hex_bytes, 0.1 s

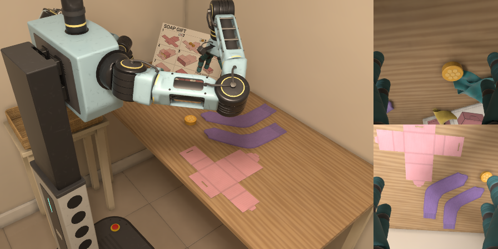R 117 607 1085, 0 100 0, -67 0 74, 112, tips 19 -66 131, 19 66 131, -19 66 131, -19 -66 131. L -223 892 1456, 15 98 8, -48 0 88, 112, tips 19 66 131, 19 -66 131, -19 -66 131, -19 66 131. Base. Camera 1032, 2 61 80, 100 -3 0

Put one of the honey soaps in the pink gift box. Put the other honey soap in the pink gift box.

7FC7FD80280080080000080080080080080080080080080080080080080080080080080080000080080080080080080080080080080080080091A7FE814
